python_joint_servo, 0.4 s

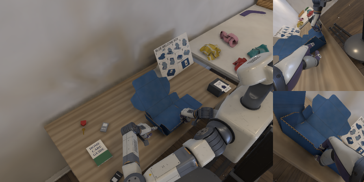R joints -9 22 -46 130 -22 -77 46, 350 -68 30, 11 1 -99, 99 9 11, 0, tips 16 36 123, 21 48 125, 4 48 122, -12 46 120, -27 48 109. L joints 35 71 -56 112 104 -55 -63, 399 249 97, 0 -6 -100, -6 100 -6, 0, tips 32 -78 95, 26 -141 101, 5 -40 64, -10 -38 59, -22 -37 54. Torso joints 730. Base. Camera -38 720 1169, 52 -47 -72, -66 -75 1
right.servo_j([-0.150, 0.387, -0.808, 2.275, -0.384, -1.345, 0.800])
right.gripper.move(0.000)
right.move_thumb(0.016, 0.036, 0.123)
right.move_index(0.021, 0.048, 0.125)
right.move_middle(0.004, 0.048, 0.122)
right.move_ring(-0.012, 0.046, 0.120)
right.move_little(-0.027, 0.048, 0.109)
left.servo_j([0.613, 1.247, -0.976, 1.959, 1.820, -0.962, -1.102])
left.gripper.move(0.000)
left.move_thumb(0.032, -0.078, 0.095)
left.move_index(0.026, -0.141, 0.101)
left.move_middle(0.005, -0.040, 0.064)
left.move_ring(-0.010, -0.038, 0.059)
left.move_little(-0.022, -0.037, 0.054)
torso.move(0.730)
base.move(0.000, 0.000, 0.000)

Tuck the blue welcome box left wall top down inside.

right.servo_j([-0.150, 0.385, -0.808, 2.252, -0.379, -1.338, 0.804])
right.move_thumb(0.019, 0.063, 0.111)
right.move_index(0.019, 0.032, 0.117)
right.move_middle(0.005, 0.044, 0.120)
right.move_ring(-0.011, 0.044, 0.119)
left.servo_j([0.752, 1.129, -1.006, 2.045, 1.612, -1.125, -0.831])
left.move_index(0.028, -0.145, 0.095)
